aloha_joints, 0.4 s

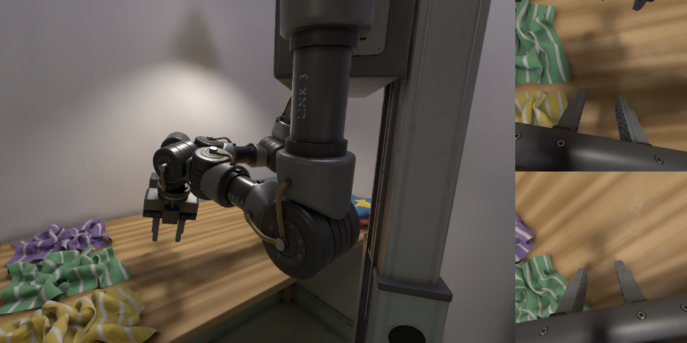R joints 18 0 -48 89 22 -94 84, 485 -45 108, 24 -5 -97, -83 -53 -18, 39. L joints -5 0 -32 110 25 -83 -53, 404 71 110, 32 -20 -92, -83 -53 -18, 41. Torso joints 945. Base. Camera 49 558 391, 26 -94 -21, -96 -27 2
[-0.087, -0.007, -0.559, 1.921, 0.429, -1.449, -0.917, 0.37, 0.320, 0.006, -0.839, 1.547, 0.389, -1.638, 1.459, 0.36, 0.945, 0.000, 0.000, 0.000]

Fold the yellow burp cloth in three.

[-0.085, -0.004, -0.564, 1.921, 0.431, -1.449, -0.914, 0.37, 0.319, 0.007, -0.838, 1.549, 0.389, -1.637, 1.458, 0.36, 0.945, 0.000, 0.000, 0.213]
